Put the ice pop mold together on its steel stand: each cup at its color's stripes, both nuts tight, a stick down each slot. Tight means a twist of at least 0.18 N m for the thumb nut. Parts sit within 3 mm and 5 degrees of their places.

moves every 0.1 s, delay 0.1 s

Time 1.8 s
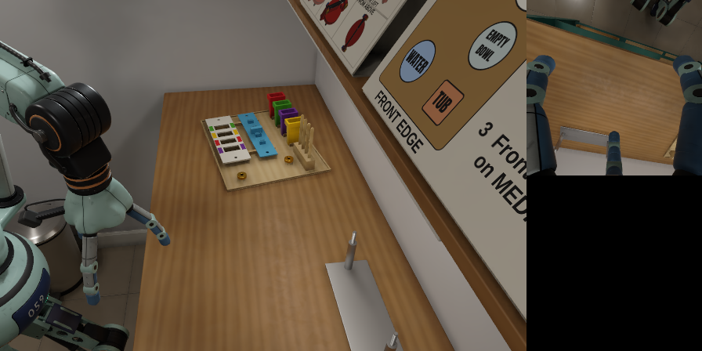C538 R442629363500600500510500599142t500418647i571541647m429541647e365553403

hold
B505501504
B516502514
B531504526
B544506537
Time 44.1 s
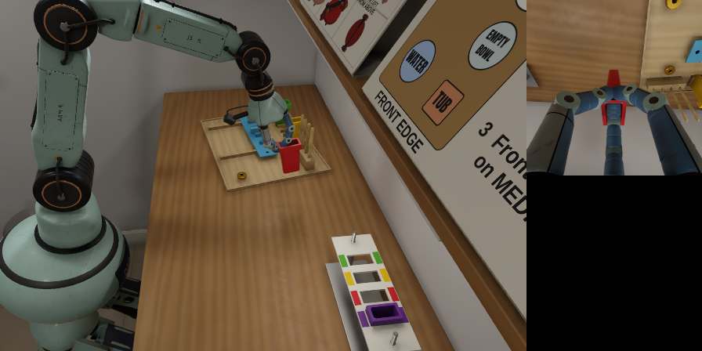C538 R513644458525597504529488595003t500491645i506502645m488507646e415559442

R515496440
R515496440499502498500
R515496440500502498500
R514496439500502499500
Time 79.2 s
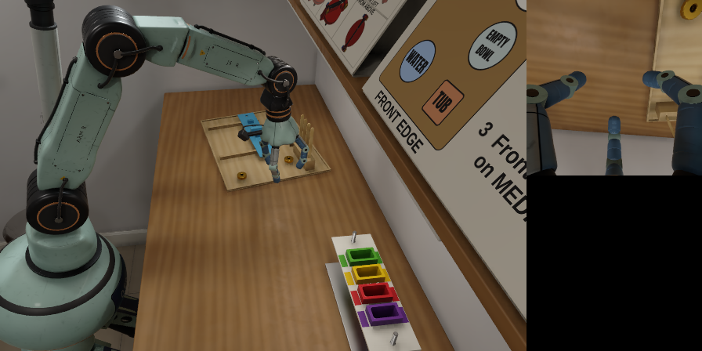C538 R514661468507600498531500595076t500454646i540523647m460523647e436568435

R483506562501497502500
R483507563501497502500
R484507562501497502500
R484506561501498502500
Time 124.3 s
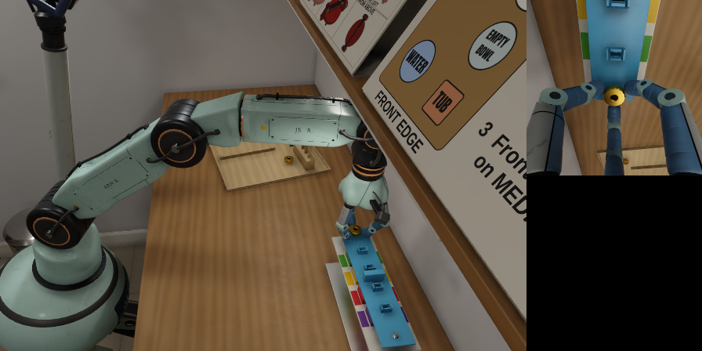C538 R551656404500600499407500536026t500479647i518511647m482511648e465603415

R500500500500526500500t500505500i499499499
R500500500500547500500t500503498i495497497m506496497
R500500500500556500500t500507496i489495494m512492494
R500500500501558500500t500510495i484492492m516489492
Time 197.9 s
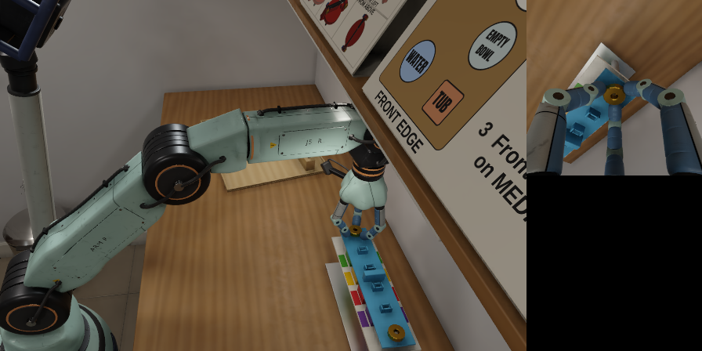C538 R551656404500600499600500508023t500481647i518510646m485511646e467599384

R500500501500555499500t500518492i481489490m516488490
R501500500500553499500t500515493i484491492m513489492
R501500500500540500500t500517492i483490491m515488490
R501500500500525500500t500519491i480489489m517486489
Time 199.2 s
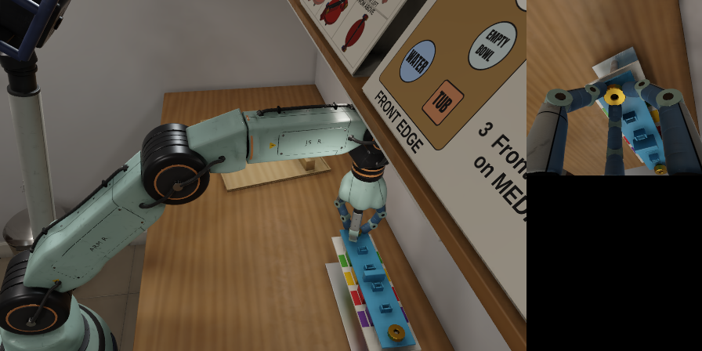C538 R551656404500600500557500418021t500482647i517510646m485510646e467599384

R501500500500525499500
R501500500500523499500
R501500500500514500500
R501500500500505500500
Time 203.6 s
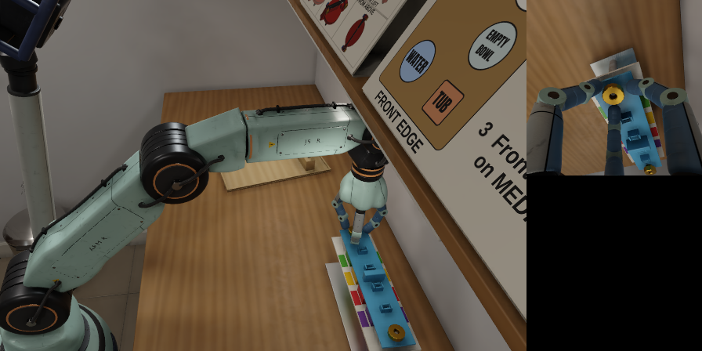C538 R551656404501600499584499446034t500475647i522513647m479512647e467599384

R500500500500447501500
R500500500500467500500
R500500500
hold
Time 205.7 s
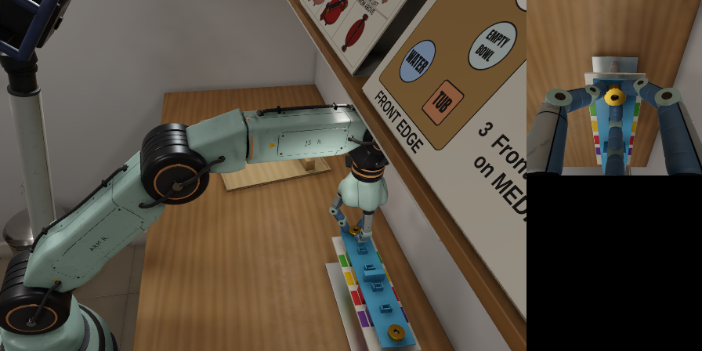C538 R551656404500600500592500461021t500482646i518508646m485511646e467599384

R500499500500515500500
R501499500500512500500
hold
Ri475494487m518482487
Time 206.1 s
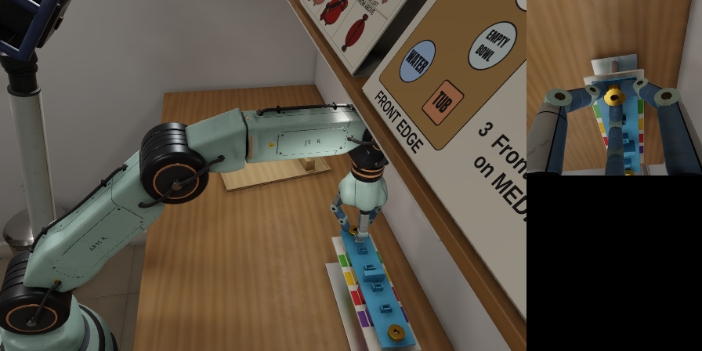C538 R551656404500600500585499447021t500482646i518507646m485511646e467598384

hold
R500499500500501500500
R500499500500505500500i475495487m517481487
R500499500500508500500
R500499500500506500500
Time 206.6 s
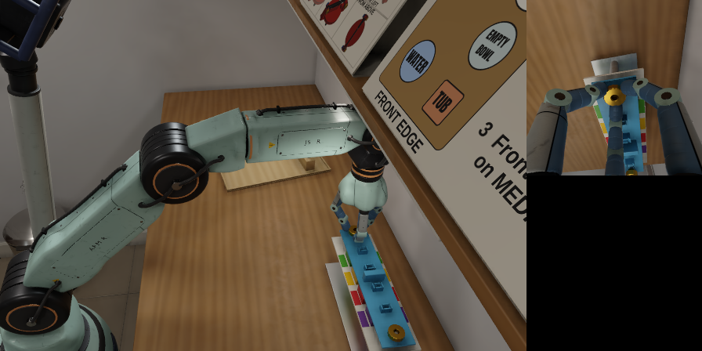C538 R551656404500600500582500443021t500482646i518507646m485511646e467598384

R500499500500503500500
Ri474496487m516479487
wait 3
Ri474497487m516478487
hold
R500498500
Ri473498487m516478486
R500499500
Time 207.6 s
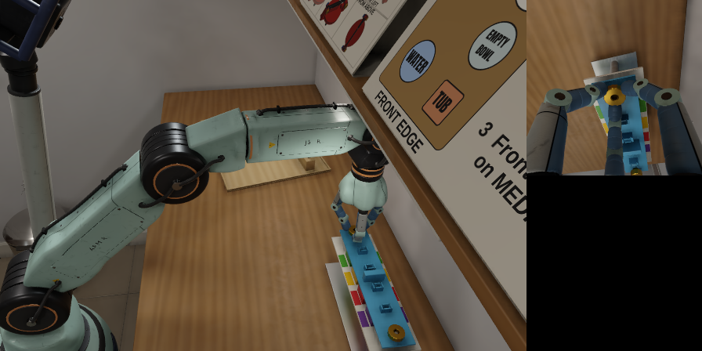C538 R551656404500600500580500441021t500482646i517509646m484510646e467598384

hold
Rt500509496i487496494m510491494
Rt500501500i500499500m501500500
Rt500498500i502500500m498501500
R500499500t500496500i503502500m496502500
Rt500494500i504504500m494502500
Ri504504500m495502500
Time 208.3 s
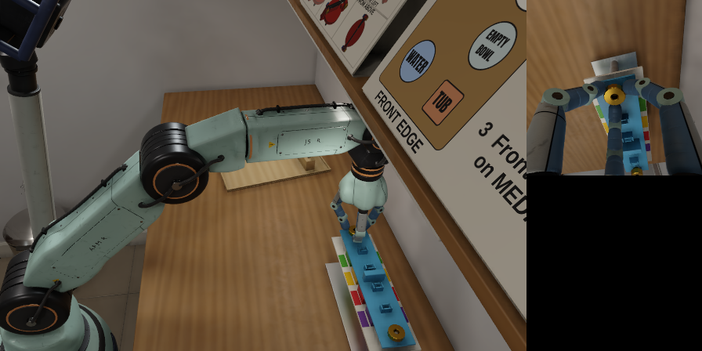C538 R551656404500600500580499440029t500477647i520510646m481512646e467598384

Ri502503500m497501500
Ri501501500
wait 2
R500499500500500497500
R499496500501500491500
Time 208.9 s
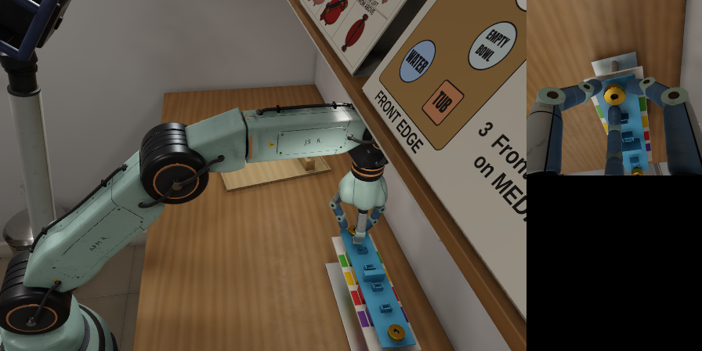C538 R551656404501600500580499440035t500474647i523513647m478513646e466597384

R498494500502500485500
R497493500502500482500
R494493499502500485500
R489495498501500491500
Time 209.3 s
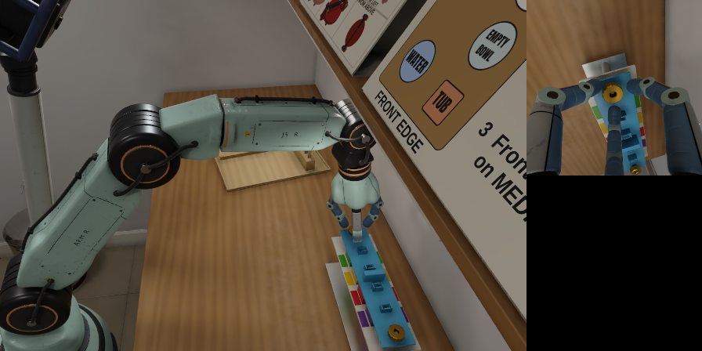C538 R551654404522597502578483440035t500474647i523513647m478513646e452584381

R483497498
R476498498
R468499496500500499500
R460499495501500498500
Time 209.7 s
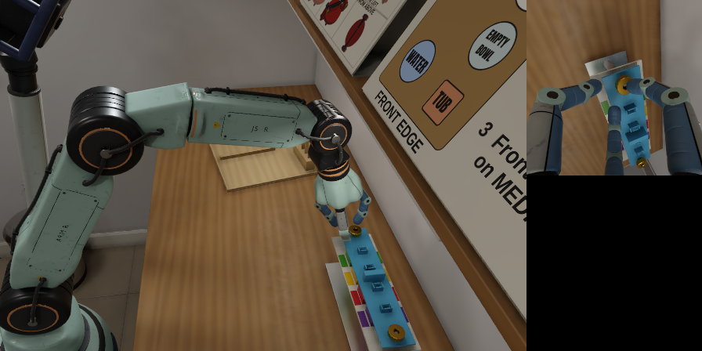C538 R542652403528596502577479440035t500474647i523513647m478513646e440577378

R460499495
R467500496500500499500
R479501497
hold
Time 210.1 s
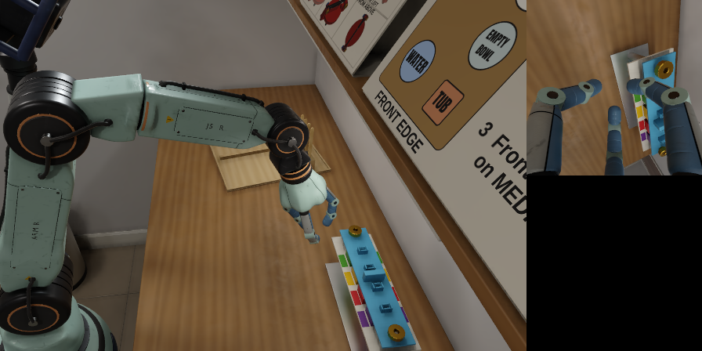C538 R527652401531595503576477440035t500474647i523513647m478513646e426571374

R499500500
hold
hold
R500497500
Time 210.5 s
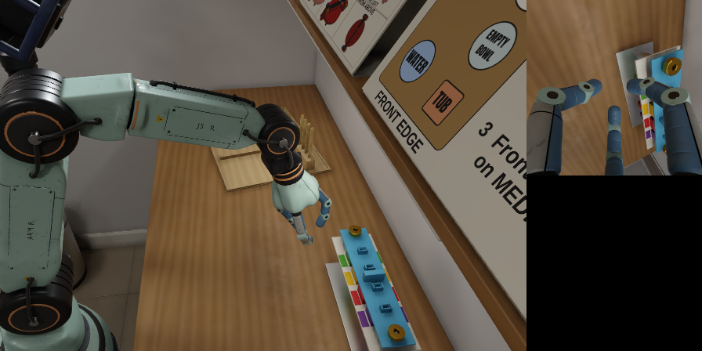C538 R526652401531595503576477440035t500474647i523513647m478513646e426571374

R500491500e499492500
R499484500e498483500
R500478500e498479500
R501475500e498480500
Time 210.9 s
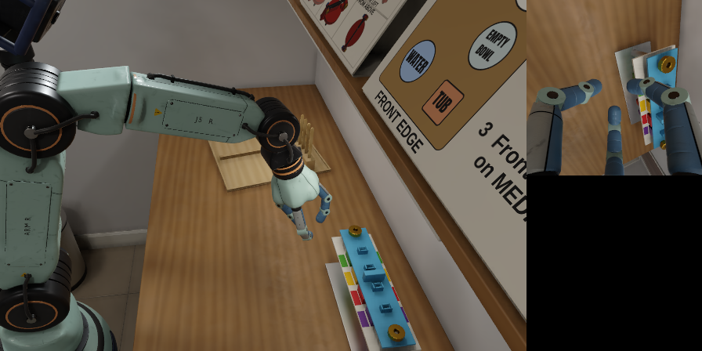C538 R525647401531595503576477440035t500474647i523513647m478513646e426565374

R501477500e499481500
R500481500500500500500e500481500
R500482500e500481500
R501480500e500480500
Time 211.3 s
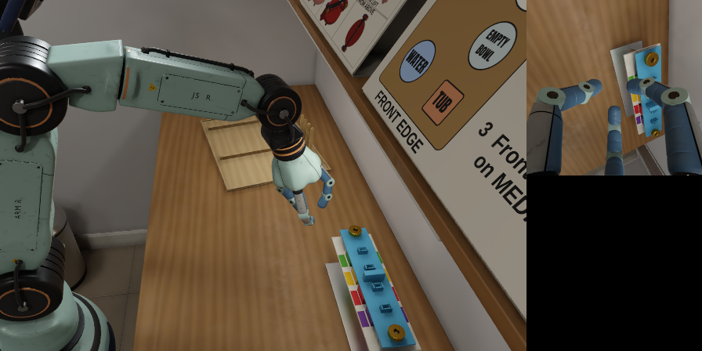C538 R526637401531595503576477440035t500474647i523513647m478513646e426557374

R501479500e500480500
R500482500e500480500
R499488500e501481500
Re501488500
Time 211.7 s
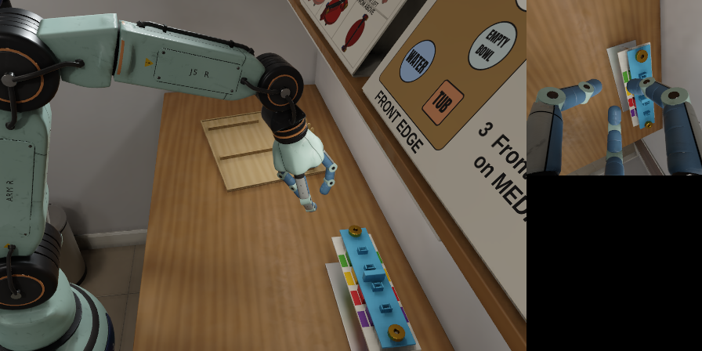C538 R526629401531595503576477440035t500474647i523513647m478513646e426548374

hold
hold
hold
hold
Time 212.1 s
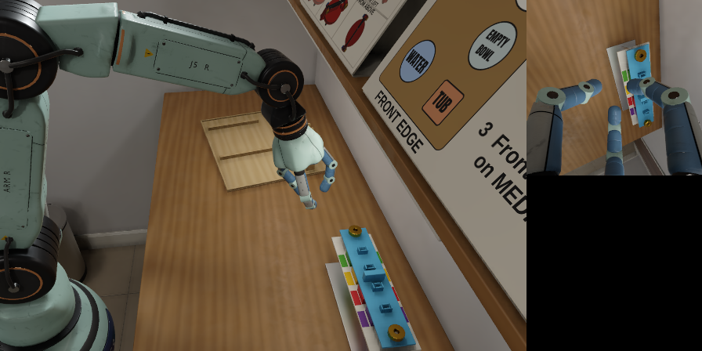C538 R525628401531595503576477440035t500474647i523513647m478513646e426548375

R499502511506496495500t500506500i496498500m504497500
R498505524512491490500
R495508537514488488500t500506500i496498500
R494511547513488488500t500505500i495498500m504498500
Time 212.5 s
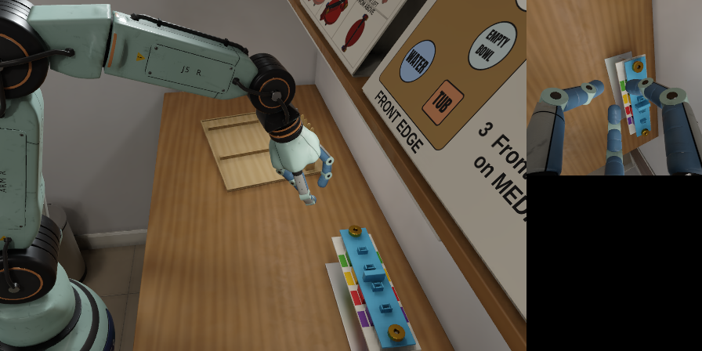C538 R525629407537592513579477443029t500478647i520512647m480511647e423547374

R492513555511487487500t500504500i496497500m504498500
R490513559510487488500t500501500i498499500m502499500
R488513560509488488500t500506498i494496497m506496497
R487513557507490489500t500501500i499500500m501500500
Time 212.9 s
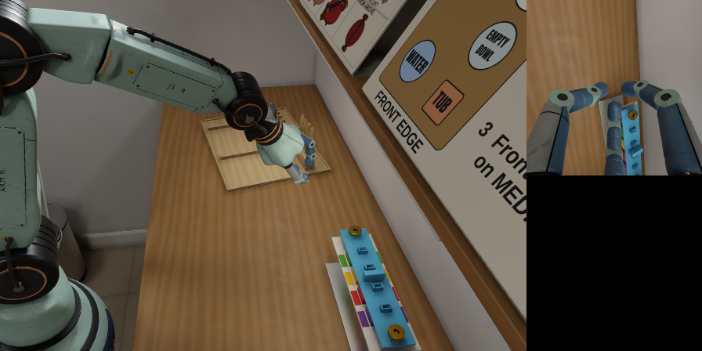C538 R523634430548580536584470454019t500483647i516509647m484509647e422546374

R489510544505494491500t500506497i493496497m506496497
R493506528503497492500t500498500i501500501m499500501
R495504521501498493500t500498501
R495503518501498494500
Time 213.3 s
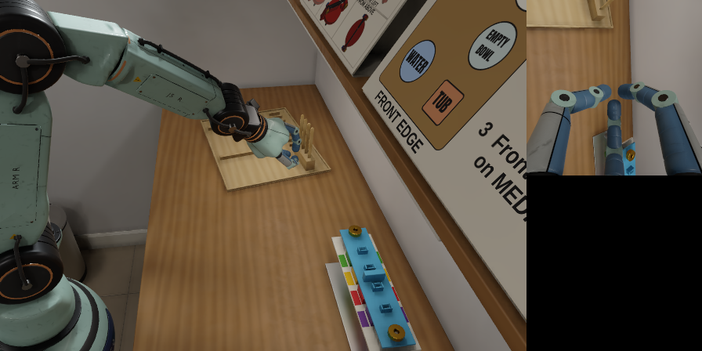C538 R519639449555570546583461460010t500487645i512507645m488507645e425548378

R496501512i501501501m499501501
hold
hold
hold
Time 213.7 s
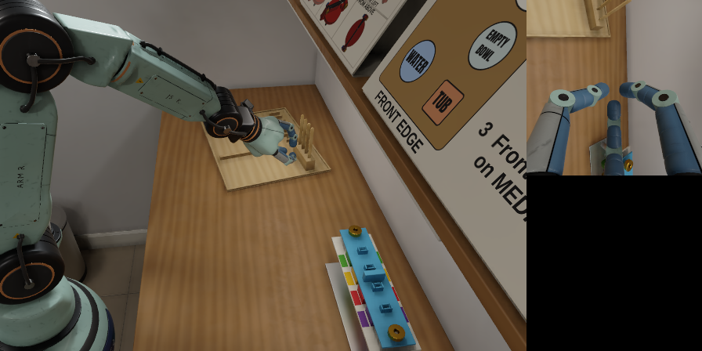C538 R518640454558567548582457461016t500484647i514508647m486508646e426548380

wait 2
R499503512501500494500
R500506525502500488500
R500510539500500487500
R500511548499499488500
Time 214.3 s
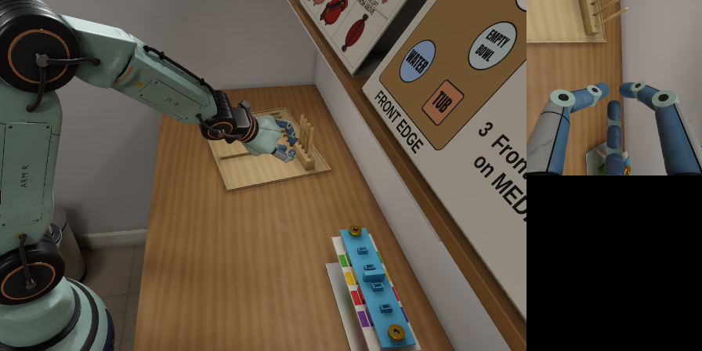C538 R518641459563561549578451460016t500484647i514508647m486508646e428549383

R501513556498499487500
R502514559497501487500
R505514555496504487500
R508513548494506486500
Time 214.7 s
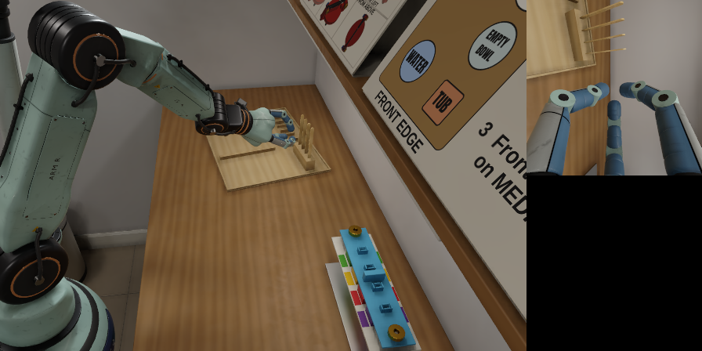C538 R520647485575548545565434463016t500484647i514508647m486508646e438560405

R512511533493510487500
R513509519493512489500
R508505508495508493500
hold
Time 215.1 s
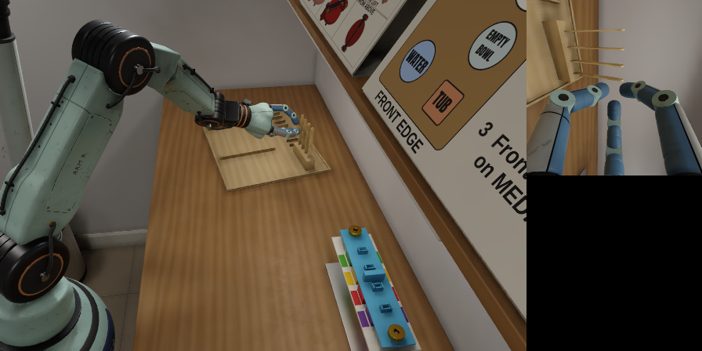C538 R525651497587539529548421463016t500484647i514508647m486508646e441571420

hold
hold
hold
hold
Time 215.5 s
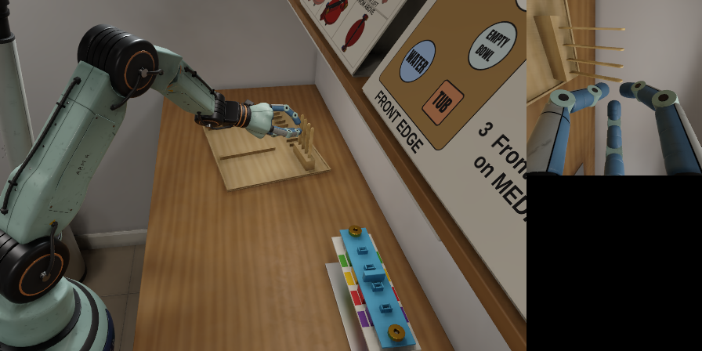C538 R525651497588538528546420462016t500484647i514508647m486508646e441571421

R501501500
hold
hold
hold
R507502503
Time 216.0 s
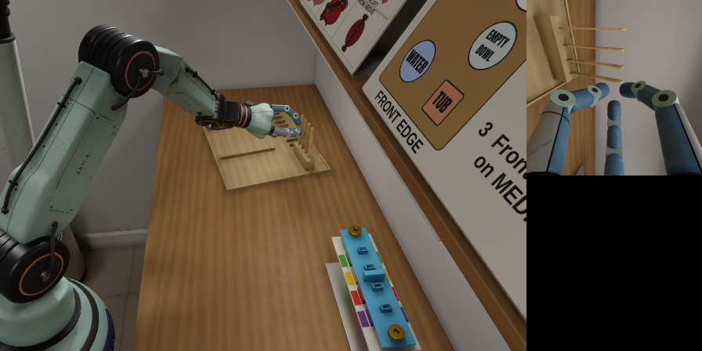C538 R525651497588538528546420462016t500484647i514508647m486508646e441571421

R515505506
R518507507500501500500
R517507506
R515506505
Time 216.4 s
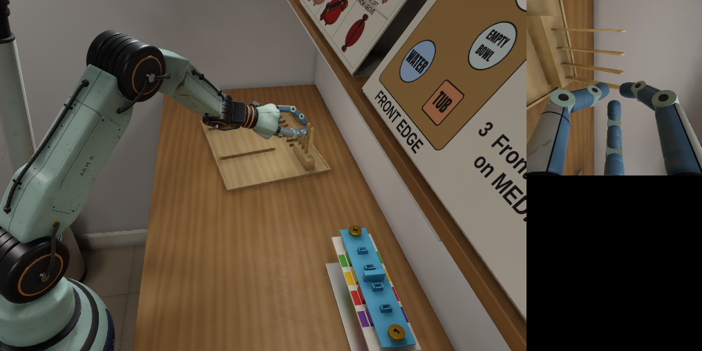C538 R531654500589538527546420462016t500484647i514508647m486508646e444576424

R514506504
R509503503
hold
hold
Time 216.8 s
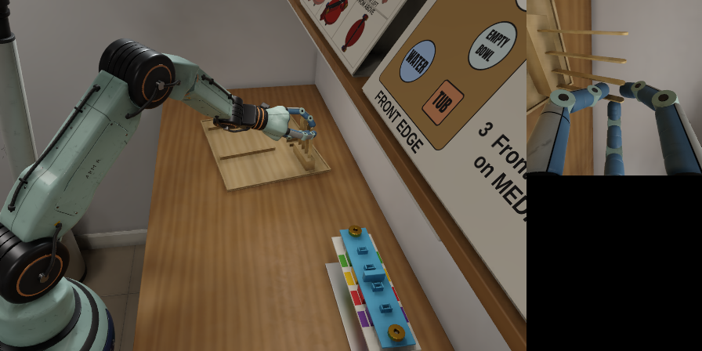C538 R536655501589538527546420462016t500484647i514508647m486508646e446579425

hold
Rt500506500i496497500m504498500
hold
Rt500506500i495497500m504498500
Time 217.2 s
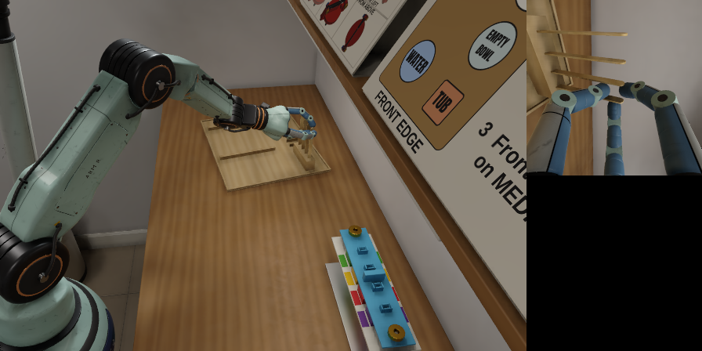C538 R536655501589538527546420462010t500488647i512506647m488507647e446579425

Rt500506500i495498500m504497500
Rt500506500i495498500m504497500
Rt500503500i495497500m501500500
Rt500503498i497499498m503498498
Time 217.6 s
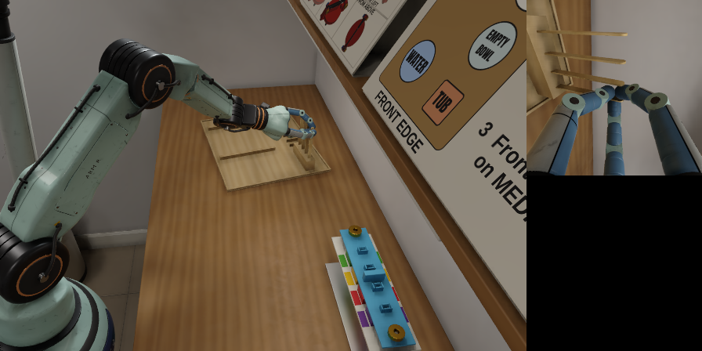C538 R536655501589538527546420462002t500493648i508505648m490506648e446579425

Rt500506496i494496495m508495495
Rt500509495i490494493m512493493
Rt500510495i489494493m512492493
Rt500509495
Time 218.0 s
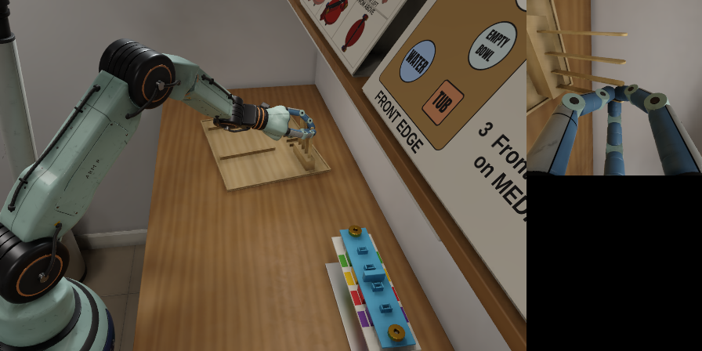C538 R536655501589538527546420462000t500494646i507504646m491506647e446579425

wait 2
R500488500
R500475499
R500464496
R501460490
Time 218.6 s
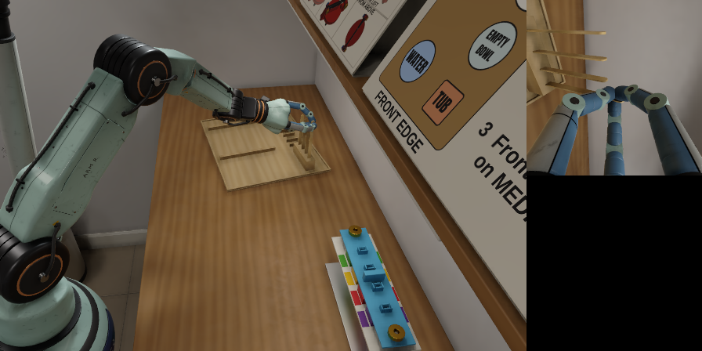C538 R536646500589538527546420462000t500494646i506504646m491506647e444574421

R502465476500501500500
R504471461500502499500
R506477450500503499500
R507480442500503500500
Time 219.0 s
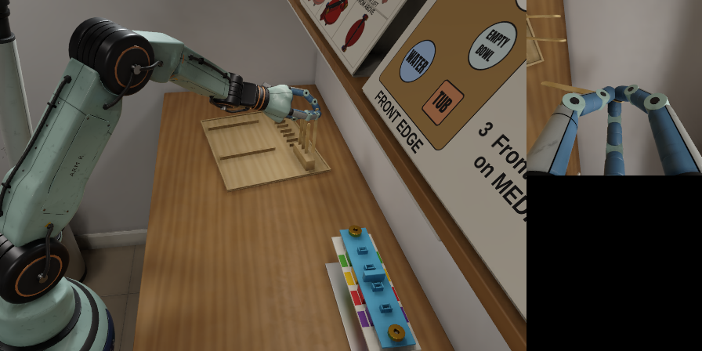C538 R537634488589537525544419461000t500494646i506504646m491506647e441566413

R505484441500503500500
R504486440500504500500
R503489439500504500500
R502492439500504500500
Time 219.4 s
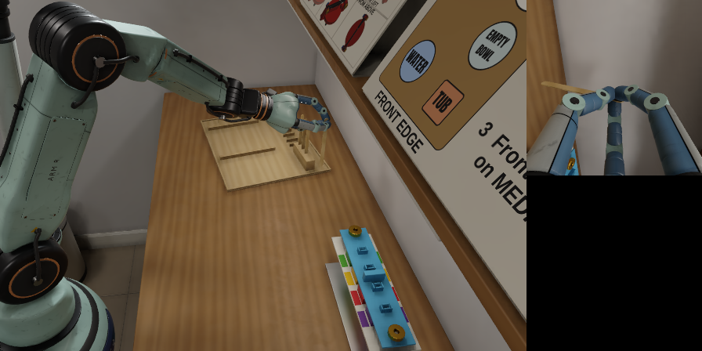C538 R539626462591536522542419459000t500494646i506504646m491506647e436556396

R501493438500504500500
R501492439499504500500
R501492438499504500500
R501492438500504500500
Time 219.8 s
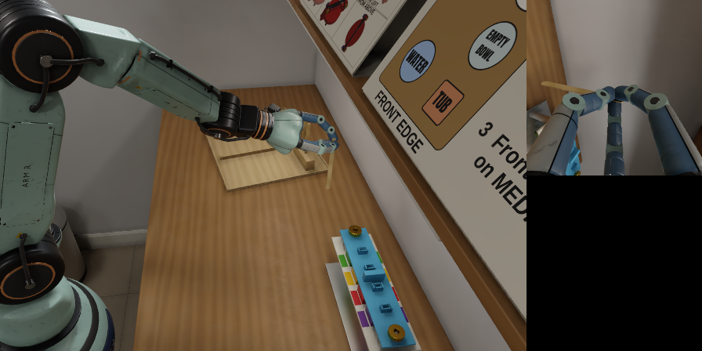C538 R539623431592536517540419457000t500494646i506504646m491506647e426548379

R501493438500504500500
R501493439500504500500
R501492439500504500500
R502493438500504500500
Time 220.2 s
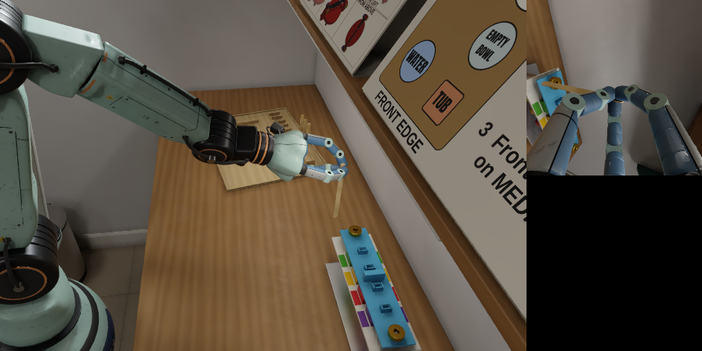C538 R539620407592536513538419455000t500494646i506504646m491506647e419545373

R507496438500504500500
R512499439500504499500
R517501441499504499500
R520504443499503500500
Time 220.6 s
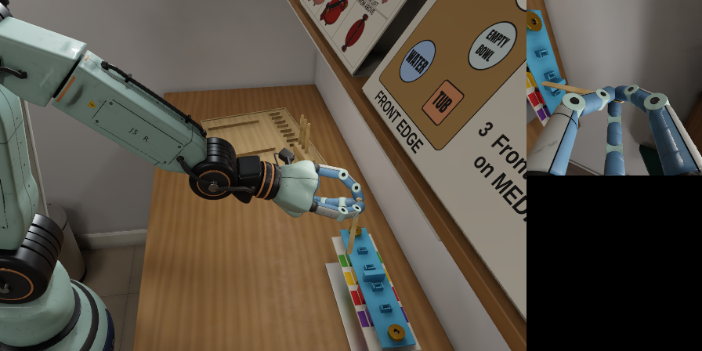C538 R544618377593535508534419453000t500494646i506504646m491506647e416545371

R521506450500503500500
R522507461
R521508477
R518508491
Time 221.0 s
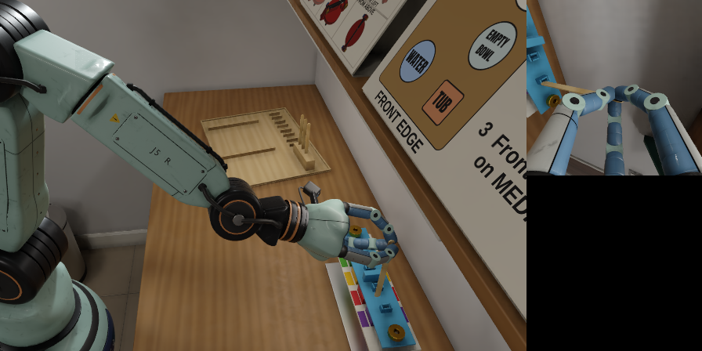C538 R553622359593535506534419452000t500494646i506504646m491506647e426547369

R510505498
hold
hold
hold
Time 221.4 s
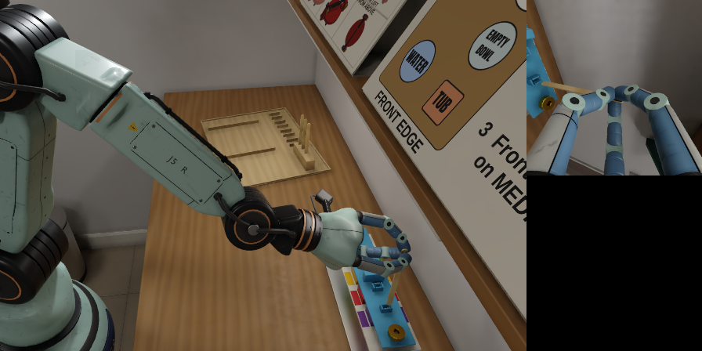C538 R555623359593535505533419452000t500494646i506504646m491506647e429548368

hold
R500503500501500500500
R500505500502499501500
R500506500502499501500
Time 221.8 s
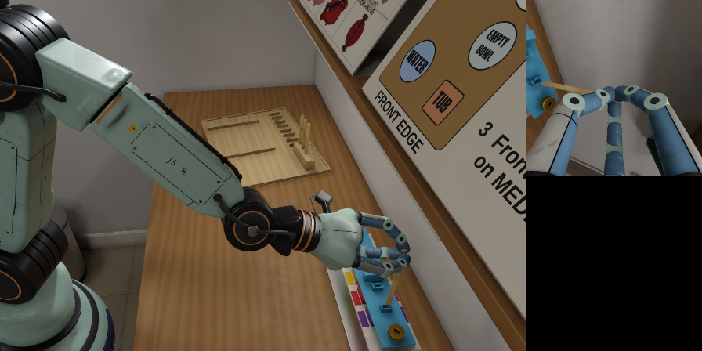C538 R555624359593536506534420451000t500494646i506504646m491506647e430549368

R501507500
R500510500
R500514500
R500519500
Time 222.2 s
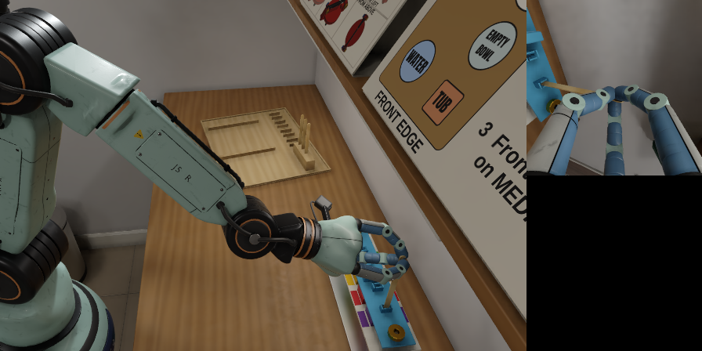C538 R555628359593536507534420450000t500494646i506504646m491506647e432550368

R500524500
R500526500
R500527500
R499527500
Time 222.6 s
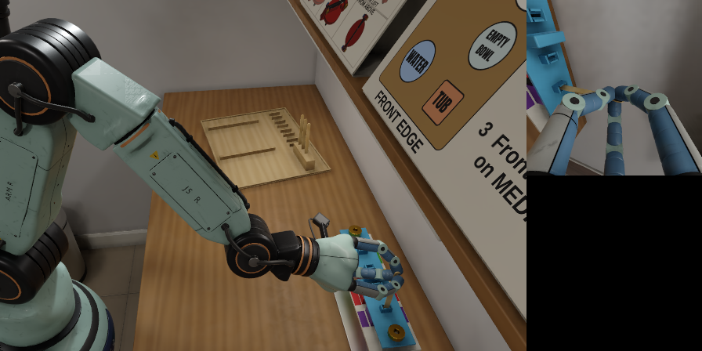C538 R555639359593536507534420451000t500494646i506504646m491506647e440553367

R499524500
R500519500
R500514500
R500509500
